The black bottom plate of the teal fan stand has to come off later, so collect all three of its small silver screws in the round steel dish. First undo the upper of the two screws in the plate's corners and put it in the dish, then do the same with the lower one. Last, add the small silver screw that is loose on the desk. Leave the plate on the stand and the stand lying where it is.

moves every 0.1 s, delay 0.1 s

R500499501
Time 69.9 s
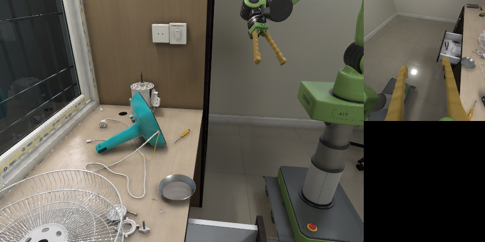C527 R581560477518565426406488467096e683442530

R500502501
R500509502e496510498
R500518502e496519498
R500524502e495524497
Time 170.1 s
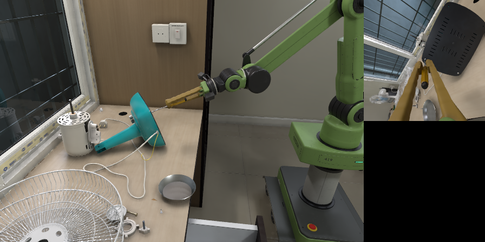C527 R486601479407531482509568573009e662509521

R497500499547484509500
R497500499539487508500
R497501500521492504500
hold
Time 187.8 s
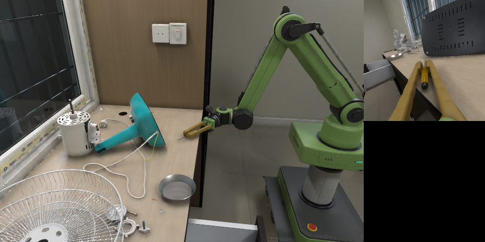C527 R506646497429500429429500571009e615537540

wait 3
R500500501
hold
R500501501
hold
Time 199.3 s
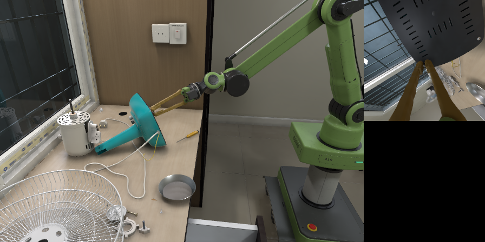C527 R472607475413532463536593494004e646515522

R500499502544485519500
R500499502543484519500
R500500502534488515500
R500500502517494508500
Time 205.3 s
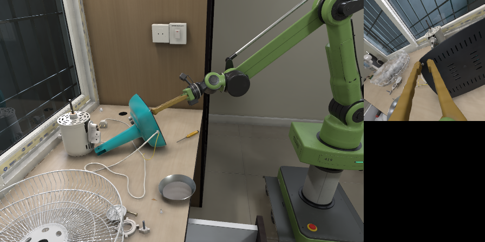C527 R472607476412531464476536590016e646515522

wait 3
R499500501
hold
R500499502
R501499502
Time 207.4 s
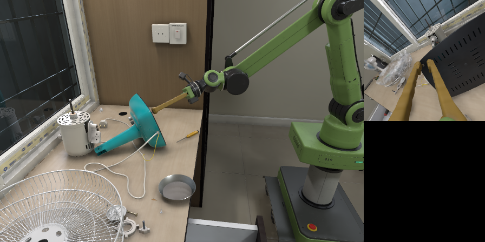C527 R473606475414532460477545586016e647515522

hold
R500500502
hold
hold
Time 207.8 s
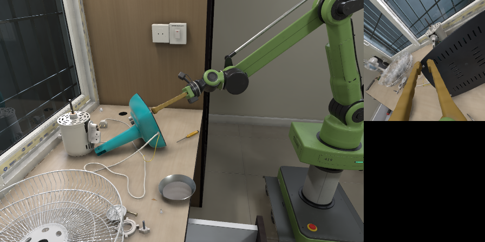C527 R473606475414532459476545586016e647515523

hold
hold
hold
R499500501
hold
R500499501
R501499502
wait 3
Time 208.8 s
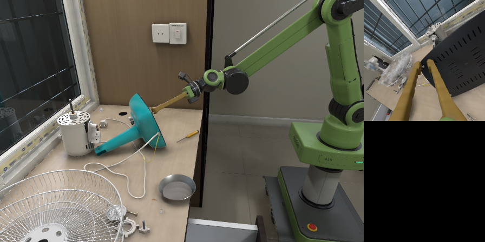C527 R473606475414532459476545586016e647515523

hold
R500500502
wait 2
R501500501
R502500500
R503500500499500501500
R502500499
R501500500500500500500
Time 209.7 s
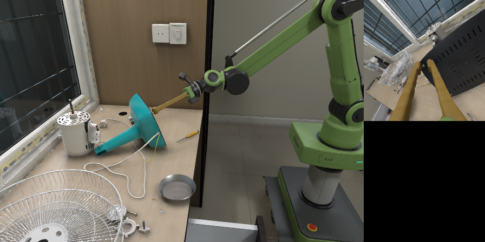C527 R473606475414531459476546586016e647515522

hold
hold
R500500501
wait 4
R500500501500500500490
hold
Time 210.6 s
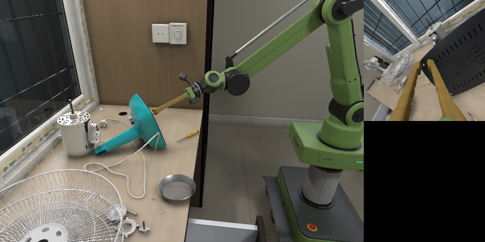C527 R474606474414531459476546586016e647515522

hold
R500499501
hold
hold
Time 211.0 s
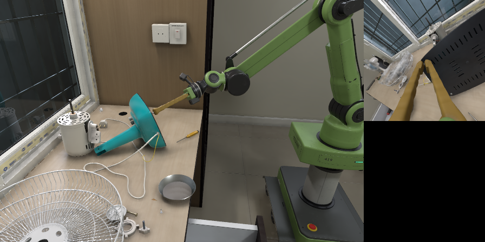C527 R474606474414531459476545586002e647515522

hold
hold
R500500501500500500514
hold
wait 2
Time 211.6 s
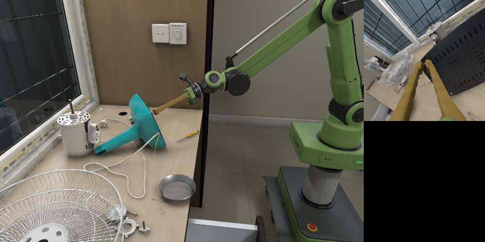C527 R474607474414531460476545586009e647515522

hold
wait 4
R499500502
hold
R499500501
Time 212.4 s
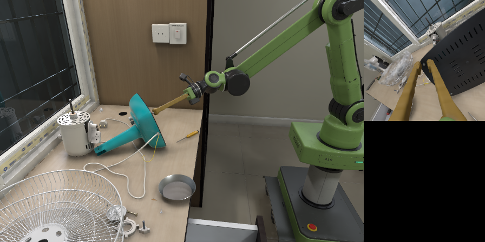C527 R474607474414531460476545586016e647515522

hold
R499500501
hold
R499500501
hold
R499500501
hold
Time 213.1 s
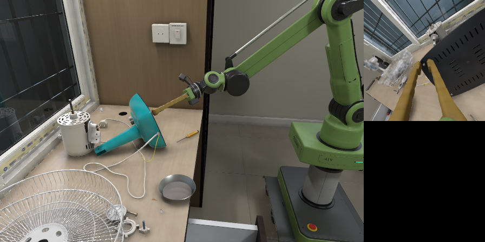C527 R473607474414531460476545586016e646515522

R499500501
R499499501
hold
hold
R499500501
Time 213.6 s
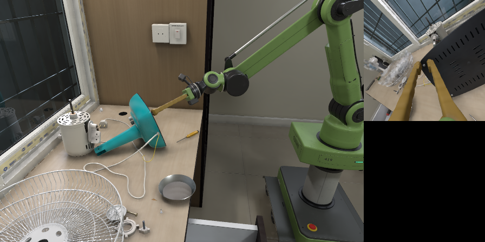C527 R473607473414531460476545586016e646515522

hold
R499500501
hold
R499500502
R499500502
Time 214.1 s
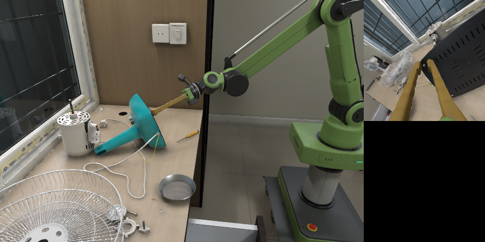C527 R472607473414531460476545586016e646516522

R500499501
R500499501
hold
R500500502
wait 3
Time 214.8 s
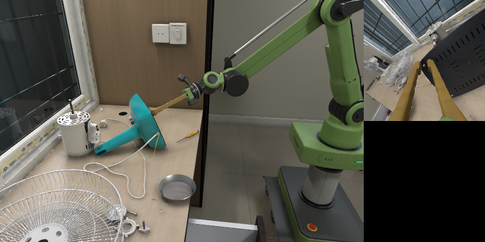C527 R472607473414531460476545586016e646516522

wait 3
R501500501
R501500501499500500484
R501500501
hold
hold
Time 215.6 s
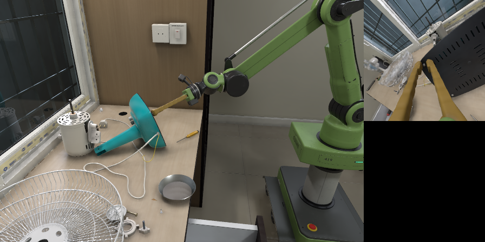C527 R473607473414531459476546586009e646516522

hold
hold
hold
hold
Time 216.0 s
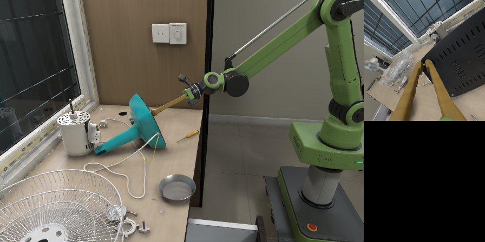C527 R473607473414531459476546585006e646516522

R500500501518494508500
R500500501535488516500
R500500502542485520500
R500499502542484521500
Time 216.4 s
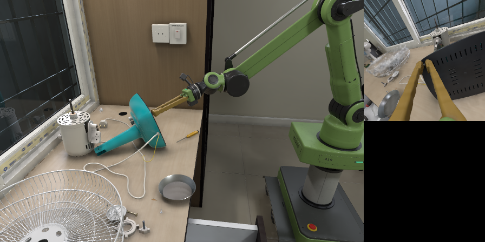C527 R473607473414532460462512592006e646515522

R500499502543484521500
R500499502543484520500
R500500501543484520500
R500500502543484521500
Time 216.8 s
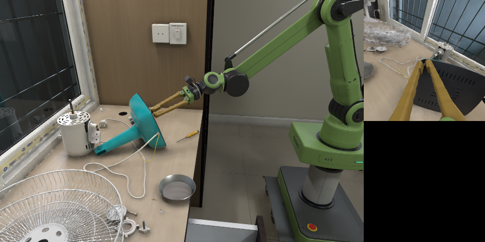C527 R473607473414532459449447567006e646515522

R500500501543485521500
R500499502542485521500
R500499501540485519500
R500499502525491512500
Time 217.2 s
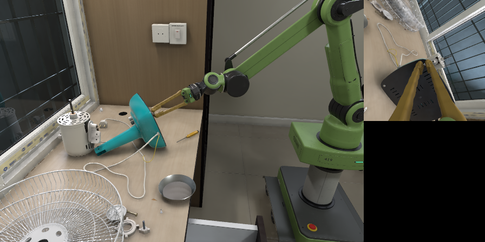C527 R473607473414531460462408509006e646516522

R500499502510496505500
hold
R500499502500500500500
R500500501
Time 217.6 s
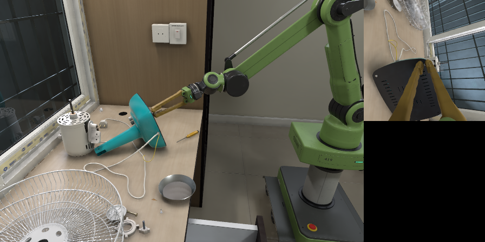C527 R473607473414531459469405493006e646516522

hold
hold
R500500502517494508500
R500500502533488516500
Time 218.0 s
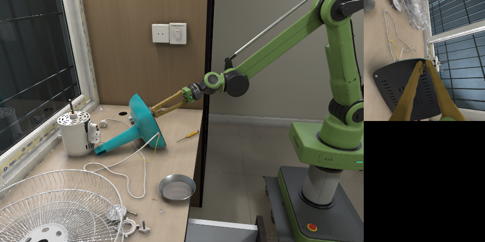C527 R473607473414531460470405490006e646516522

R500500502541485519500
R500499502542485520500
R500500502542485520500
R500500502541485520500
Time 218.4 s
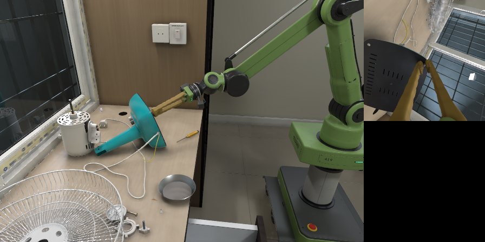C527 R473607473414531460503425435006e646515522

R500500502541485519500
R500499502542485519500
R500499502542485520500
R500499500541484520500
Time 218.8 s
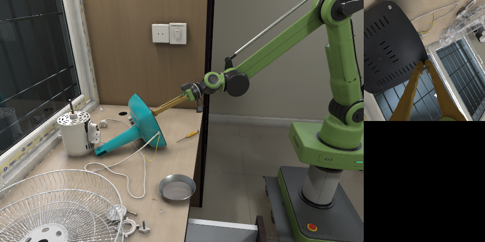C527 R473607473414532460535480409004e646515522

R500499501542484520500
R500499501542484521500
R500499502542484521500
R500499502542485520500
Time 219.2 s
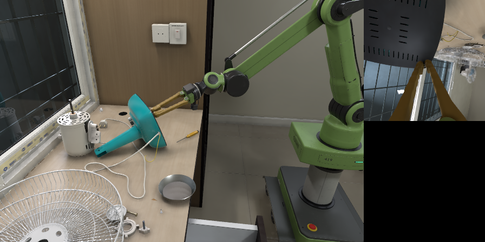C527 R473607473414532459551545427004e646515522

R500499502542485520500
R500499502542485521500
R500499502542485521500
R500499502542485520500
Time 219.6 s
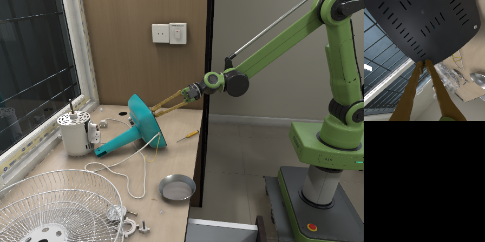C527 R473607473414532459542588480004e646515522

R500499502542485520500
R500500502541485520500
R500499502539486519500
R500499502525491513500
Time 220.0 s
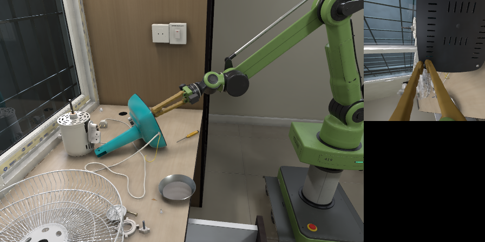C527 R473607473414532459513590542004e646515522

hold
hold
R500500502501500500500
hold
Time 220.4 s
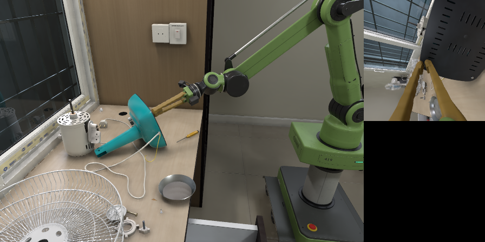C527 R473607473414531459504583555004e646516522

hold
hold
hold
R500499501
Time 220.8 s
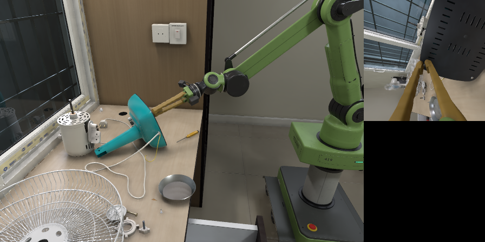C527 R473607473414531459504583555004e646515522

R500498501
hold
R500498501500500500510
R500498501500500500505
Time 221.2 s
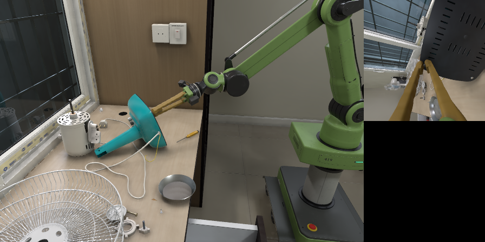C527 R473607473414531459504583555004e646515522

hold
R501499501
hold
hold
hold
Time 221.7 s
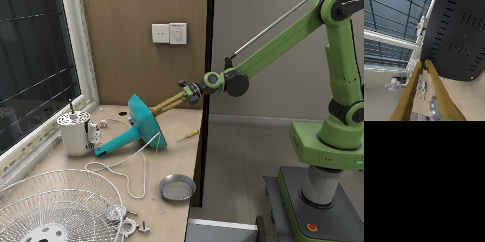C527 R473607473414531459504583555005e646515522

hold
hold
hold
hold
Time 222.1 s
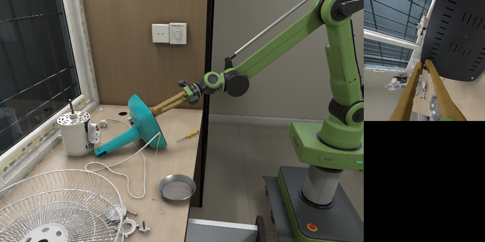C527 R473607473414531459504583555007e646515522

hold
hold
hold
hold
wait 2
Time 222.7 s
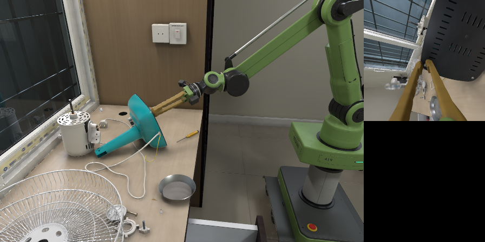C527 R473607472414531459504583555009e646515522

hold
R500499501500500500500
hold
hold
hold
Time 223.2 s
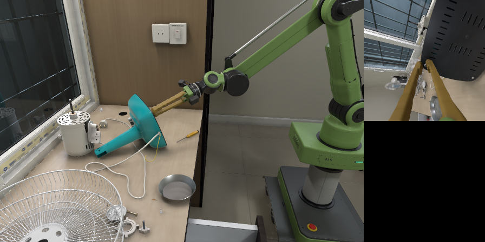C527 R473606472414531459504583555010e646515522

R500500502500500500507
hold
hold
hold
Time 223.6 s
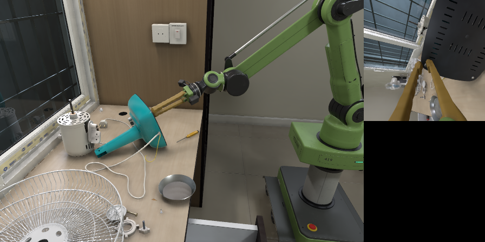C527 R473606472414531459504583555011e646515522

hold
hold
R499501503
R499503505500501500500
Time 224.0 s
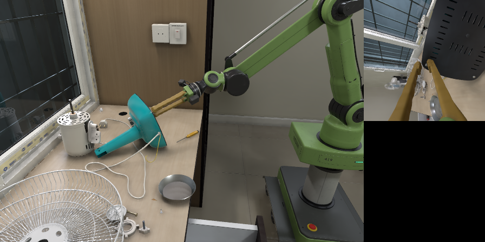C527 R473606472415531459504583555016e646515522

R499504505
R499503504
hold
hold
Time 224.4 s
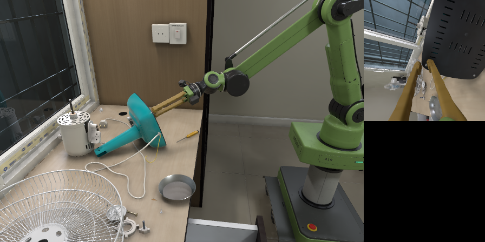C527 R473607473414531459504583556016e646515522

hold
hold
hold
hold
R499502503
